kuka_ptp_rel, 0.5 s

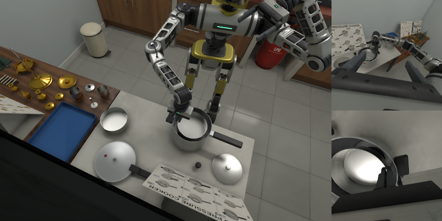R joints 82 22 -82 65 -99 91 53, 558 -138 131, 0 0 -100, -19 -98 0, 3. L joints 92 42 -23 137 -83 89 49, 287 72 498, 54 -72 -43, -80 -61 3, 110. Torso joints 418. Base. Camera 989 -122 941, -50 -10 -86, -22 98 2

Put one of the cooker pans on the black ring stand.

R: PTP_REL {A1 -4.34, A2 -0.55, A3 -1.68, A4 -1.92, A5 -2.19, A6 -5.01, A7 -1.01}
R: GRIP(0.0)
